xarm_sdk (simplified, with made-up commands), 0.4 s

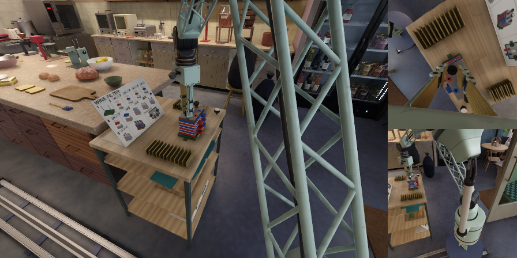R 792 8 1022, -1 0 -100, 97 24 -1, 32. Base. Head -16 37. Camera 63 186 1465, 77 -23 -60, -28 -96 0
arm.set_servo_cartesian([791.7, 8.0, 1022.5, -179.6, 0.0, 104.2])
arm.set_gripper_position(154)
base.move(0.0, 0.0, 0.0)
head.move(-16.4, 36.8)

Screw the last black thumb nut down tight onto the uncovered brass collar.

arm.set_servo_cartesian([792.2, 6.7, 1022.5, -180.6, 0.2, 100.8])
arm.set_gripper_position(209)
head.move(-16.3, 36.9)
